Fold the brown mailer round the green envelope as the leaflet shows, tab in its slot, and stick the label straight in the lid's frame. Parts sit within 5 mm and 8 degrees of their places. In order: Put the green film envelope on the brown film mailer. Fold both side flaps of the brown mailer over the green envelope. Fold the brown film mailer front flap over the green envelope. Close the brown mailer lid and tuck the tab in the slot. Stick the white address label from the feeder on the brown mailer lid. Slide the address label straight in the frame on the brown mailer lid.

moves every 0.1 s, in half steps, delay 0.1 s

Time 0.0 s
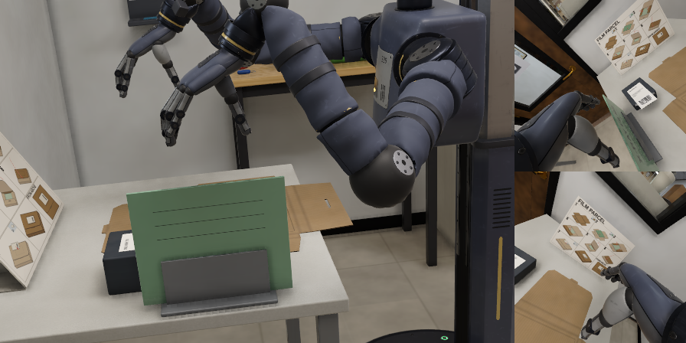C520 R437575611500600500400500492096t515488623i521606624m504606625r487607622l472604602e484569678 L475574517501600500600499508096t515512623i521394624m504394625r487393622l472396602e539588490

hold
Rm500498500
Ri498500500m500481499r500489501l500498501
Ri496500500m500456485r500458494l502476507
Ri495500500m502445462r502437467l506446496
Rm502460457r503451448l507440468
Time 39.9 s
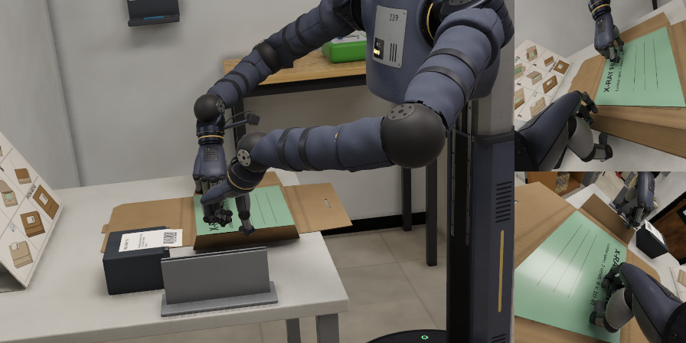C520 R466649627499600510499510400015t517527607i517569608m506543574r490540566l479539559e498583715 L476641564498600503567504426024t518479605i516424608m506456574r490460566l478461560e552576494

L506552470509526507500
Ri498511506 L503542484509522507500t501502500
L498522494506512504500t498503501
L498508498t496503502
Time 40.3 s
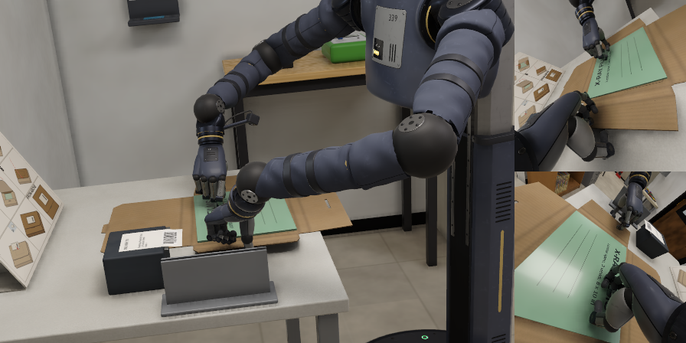C520 R466649627499600510499510400014t517527607i517569608m506543574r490540566l479539559e498583715 L477650559494599510553512416024t520479605i516424608m506456574r490460566l478461560e555581494

Ri498510506 Lt497503501
L498502498500500500500
Lt499501500
Ri498510506
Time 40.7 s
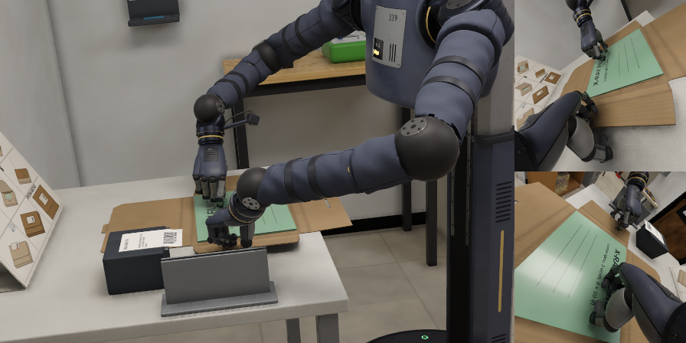C520 R466649627499600510499510400014t517527607i517568608m506543574r490540566l479539559e498583715 L477650559493599510553512416027t517482606i516424608m506456574r490460566l478461560e555581494

Ri498509506
hold
L496504500
hold
L496502500
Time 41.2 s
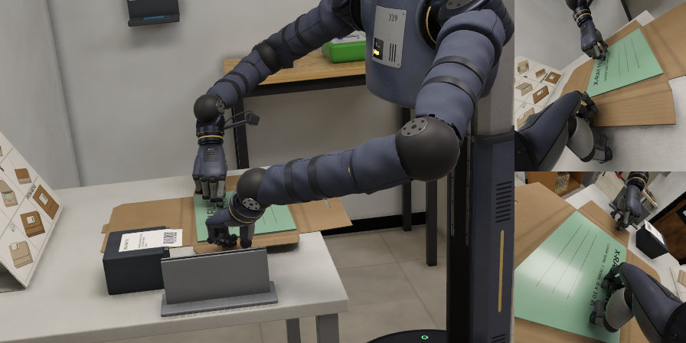C520 R466649627499600510499510400014t517527607i517568608m506543574r490540566l479539559e498583715 L477650559493599510553512416028t516483606i516424608m506456574r490460566l478461560e555581494

Ri498509505
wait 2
L497504508502506502500
L496506520506514502500
L496504526506518502500
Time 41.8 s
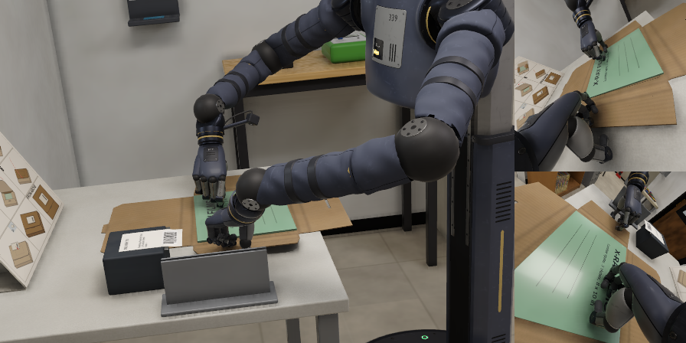C520 R466649627499600510499510400014t517527607i517568608m506543574r490540566l479539559e498583715 L477650560493599512550514414028t516483606i516424608m506456574r490460566l478461560e555582495

Ri498508505 L498498530504518502500
L497486536500520500500
L495470540492522495500
L494460546492520495500
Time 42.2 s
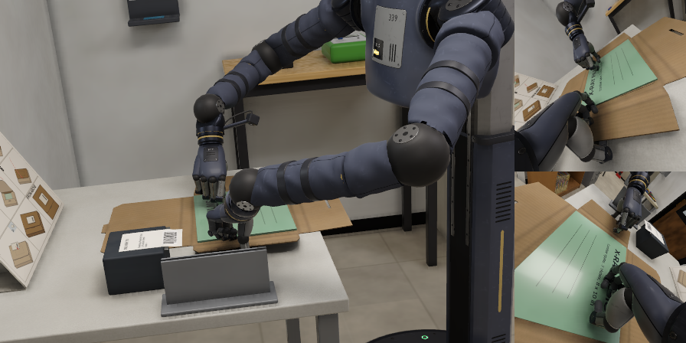C520 R466649626499600510499510400014t517527607i517567608m506543574r490540566l479539559e498583715 L477649566493599515538516409028t516483606i516424608m506456574r490460566l478461560e552584498

L496456546496516498500e463474513
L496464550500510500500e469480513
L493474556500504500500i500502500
L493486556t500498499i500502499
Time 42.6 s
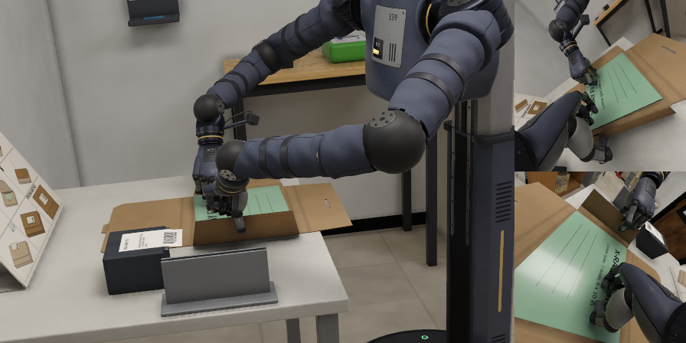C520 R466649626500600510499510400013t517527607i517567608m506543574r490540566l479539559e498583715 L477640576496599512527512404028t516483607i516424608m506456574r490460566l478461560e544579501

Ri498508504 L494498554496500498500t501495499i501504499m500500498r500500498l501500498
L494514548492500497500t501493499i501505498m500500497r500500497
L493528540490500497500t500497500i500502500m500500497r500500497l501500497
L495536532486500497500t500496500i500502500m500500497r500500497
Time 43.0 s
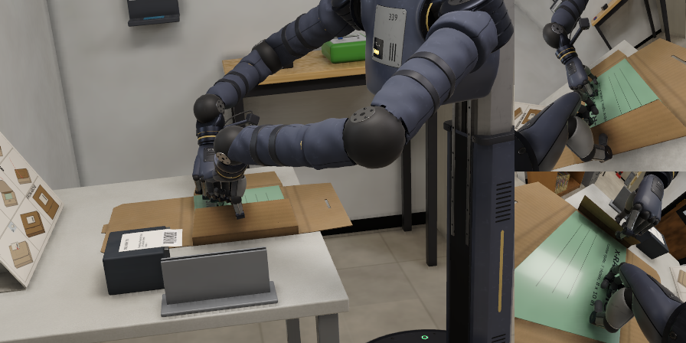C520 R466649626499600510499510400013t517527607i517567608m506543574r490540566l479539559e498583715 L476639588497600509527509404023t516480606i517428606m506456572r490460564l479460558e537578507

L496540522484500495500i500502500m500500497r500500497l500500498
L495540516484500495500t500497499i500503499m500500497l500500498e471494530
L495538512484500497500t501496499i501504499m500500497r500499498l500500498e476496528
R501502510 L496530506486500497500t501495499i501504499m500500497r500499498l500499498
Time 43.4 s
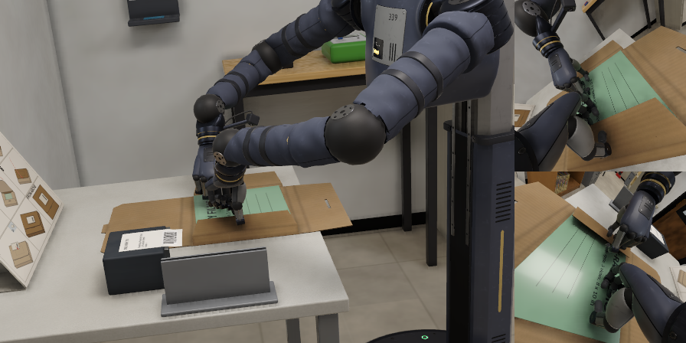C520 R466649626499600510499510400014t517527607i517568608m506543574r490540566l479539559e498583715 L476647593501600498526497404018t516476606i517431606m506456568r490460561l479460555e531578514

R501476518504502498500t500498500i498509504 L500522502488500495500t501495500i501504500m500499498r500499498l500499498
R492468544496510500500t499491500i498515501 L500516500492500497500t501495500i500504499m500499498r500499498
R486474575486518503500t498491500i500506497 Lt501494500i500504500m500499498r500499498l500499498
R484486595480524504500t499493500i501499497 L502514496498500500500i500504501
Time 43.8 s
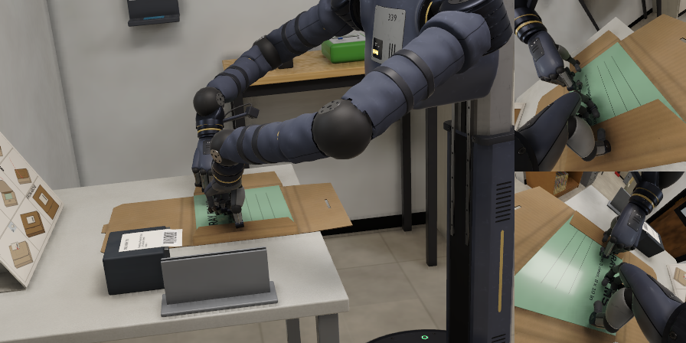C520 R465644634500600508494508400025t517522607i515581611m506543574r490540566l479539559e503577724 L475650594503599489527489404011t517472604i518436604m506455565r490458558l478459553e527578518

R484492601476526502500i501495497 Lt500503502i499496503m500502509r500502508l501502507
R484498597476526502500t500499500 Lt500505503i499494504m500503509
R485504591480526502500 Lt500506504i499493505m500501508
R486524567488520503500 Lt500506504i498492505m500500502
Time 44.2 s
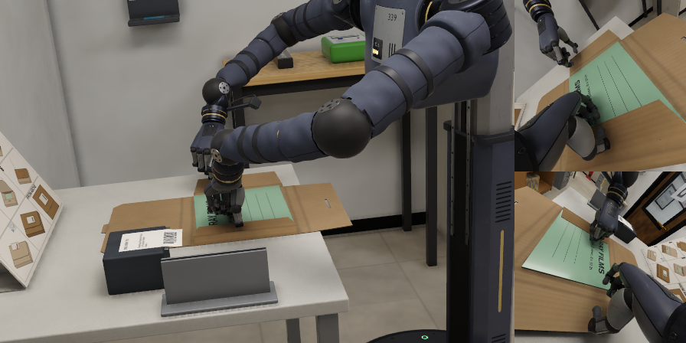C520 R462643655497599490475490404028t516517607i516577607m506543574r490540566l479539559e516564738 L475650594502599489527489404007t517470604i518437605m506458572r490460565l479461559e527578518

R491548537496512502500 Lt500506504i498492505m500499501
R495544516498506500500 Lt500507504i498491505m500499501
Li498491505
Li498490505
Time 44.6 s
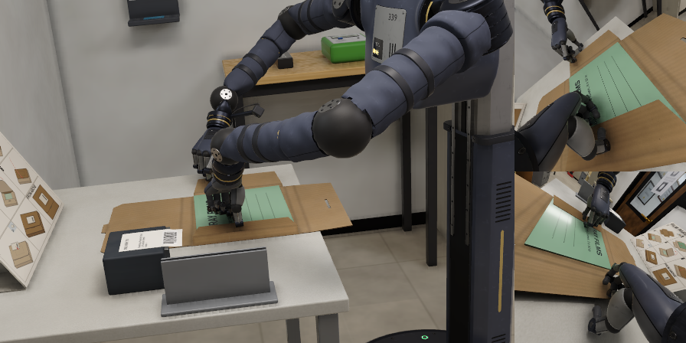C520 R460650662495599486467485407028t516517607i516577607m506543574r490540566l479539559e518566738 L475650594502599489527489404010t517472606i518436606m506457574r490460566l479461559e527577518

Lt500507503i498490505
Li498490505
hold
R498504496500498500500 Li498490505
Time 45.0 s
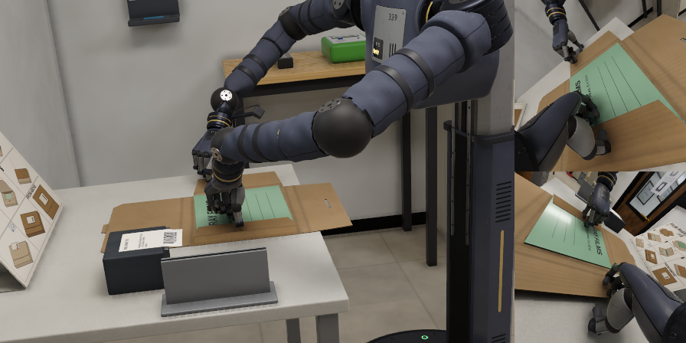C520 R460650662495599486467485407028t516517607i516577607m506543574r490540566l479539559e518566738 L475650594502599489527489404014t517474607i517434607m506457574r490460566l479461559e527577518

R501506484498490500500 Lt500504502
R504504472496482500500 Lt500504501
R505500468496478502500e487514489
R505494466498478500500e483512487 Lt501503501
